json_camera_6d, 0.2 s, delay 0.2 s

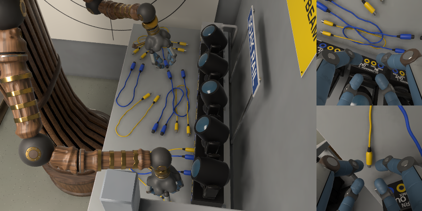R 32 365 1305, 9 63 77, 98 -17 3, 37, tips 0 -28 179, 29 0 179, 1 28 178, -28 0 179. L 36 -221 1533, 31 65 70, -78 -25 58, 43, tips 0 32 179, 31 0 178, 0 -31 178, -31 0 179. Base. Camera 1391, 2 -57 -82
{"right": {"position": [0.032, 0.365, 1.305], "rotation": [-0.154, -0.759, 0.633, 0.984, -0.174, 0.031], "gripper": 0.037, "thumb": [0.000, -0.028, 0.179], "index": [0.029, 0.000, 0.179], "middle": [0.001, 0.028, 0.178], "ring": [-0.028, 0.000, 0.179]}, "left": {"position": [0.036, -0.221, 1.533], "rotation": [-0.545, 0.723, -0.426, -0.779, -0.247, 0.577], "gripper": 0.043, "thumb": [0.000, 0.032, 0.179], "index": [0.031, 0.000, 0.178], "middle": [0.000, -0.031, 0.178], "ring": [-0.031, 0.000, 0.179]}, "base": [0.000, 0.000, 0.000]}

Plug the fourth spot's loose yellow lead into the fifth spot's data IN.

{"right": {"position": [0.031, 0.399, 1.355], "rotation": [-0.149, -0.806, 0.573, 0.989, -0.120, 0.089], "gripper": 0.037, "thumb": [0.000, -0.028, 0.179], "index": [0.029, 0.001, 0.179], "middle": [0.001, 0.028, 0.179], "ring": [-0.028, 0.000, 0.179]}, "left": {"position": [0.037, -0.221, 1.533], "rotation": [-0.545, 0.722, -0.427, -0.779, -0.246, 0.577], "gripper": 0.043, "thumb": [0.000, 0.032, 0.179], "index": [0.032, 0.000, 0.179], "middle": [0.000, -0.032, 0.179], "ring": [-0.032, 0.000, 0.179]}, "base": [0.000, 0.000, 0.000]}
